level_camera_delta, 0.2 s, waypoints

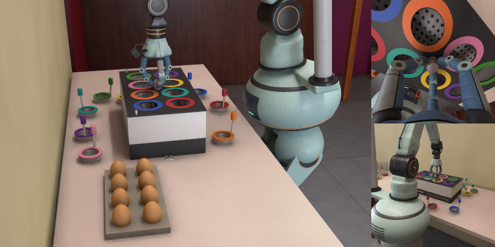R -95 491 1426, 0 100 -1, -29 1 96, 25, tips 0 -22 146, 17 10 146, -17 10 145. Base. Camera 655, 0 41 91, 100 1 0

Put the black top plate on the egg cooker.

R499478501500499500504t500499500i502501500m499501500 B500500500
